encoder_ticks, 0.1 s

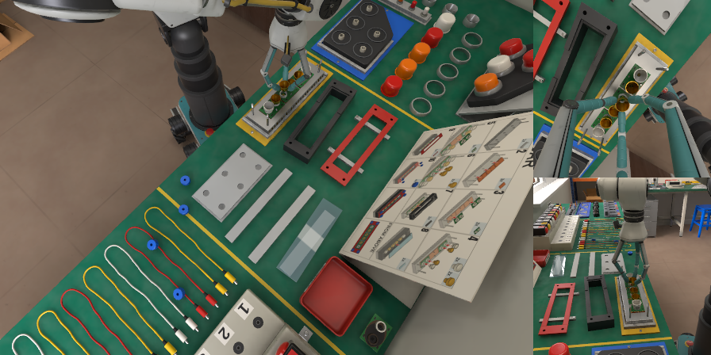R joints 125 -1 -113 106 -67 62 71, 340 148 860, 0 0 -100, -90 -43 0, 25, tips 0 -18 199, 17 10 200, -17 9 199. Torso joints 255. Base. Camera 757 -139 1483, -31 17 -93, 50 87 -1
3468,2036,760,3257,1282,2753,2851,25,0,-18,199,17,10,200,-17,9,199,255,0,0,2048

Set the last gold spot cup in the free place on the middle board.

3461,2034,753,3259,1272,2743,2855,10,0,-16,199,14,9,199,-14,8,199,255,0,0,2048
